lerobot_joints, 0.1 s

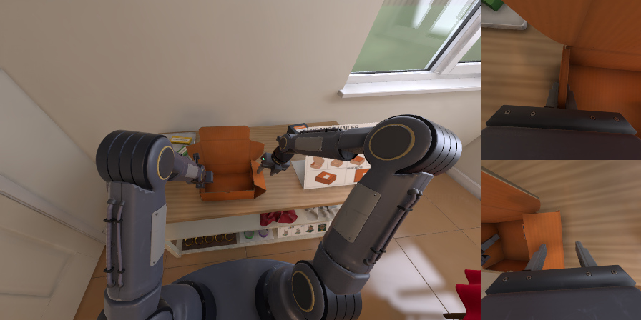R joints 4 26 2 104 -8 37 8, 500 -193 96, 23 26 -94, -8 -96 -29, 58. L joints -37 49 -32 106 -5 8 15, 543 102 22, 46 -3 -89, -7 -100 0, 9. Torso joints 412. Base. Head -8 47. Camera 50 -12 676, 68 -9 -73, -14 -99 0
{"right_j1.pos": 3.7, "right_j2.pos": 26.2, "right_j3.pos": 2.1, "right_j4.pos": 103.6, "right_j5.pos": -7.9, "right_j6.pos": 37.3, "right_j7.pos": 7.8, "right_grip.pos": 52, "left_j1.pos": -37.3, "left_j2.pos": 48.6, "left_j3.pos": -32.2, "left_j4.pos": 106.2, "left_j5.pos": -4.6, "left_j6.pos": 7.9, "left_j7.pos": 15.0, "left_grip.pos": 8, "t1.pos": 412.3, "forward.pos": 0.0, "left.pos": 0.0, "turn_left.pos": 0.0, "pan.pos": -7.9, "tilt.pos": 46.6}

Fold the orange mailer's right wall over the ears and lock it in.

{"right_j1.pos": 5.4, "right_j2.pos": 25.9, "right_j3.pos": 5.3, "right_j4.pos": 108.5, "right_j5.pos": -4.2, "right_j6.pos": 25.6, "right_j7.pos": 7.2, "right_grip.pos": 47, "left_j1.pos": -37.2, "left_j2.pos": 49.6, "left_j3.pos": -32.4, "left_j4.pos": 106.5, "left_j5.pos": -4.4, "left_j6.pos": 6.3, "left_j7.pos": 15.2, "left_grip.pos": 0, "t1.pos": 411.6, "forward.pos": 0.1, "left.pos": 0.1, "turn_left.pos": 0.0, "pan.pos": -7.9, "tilt.pos": 46.6}
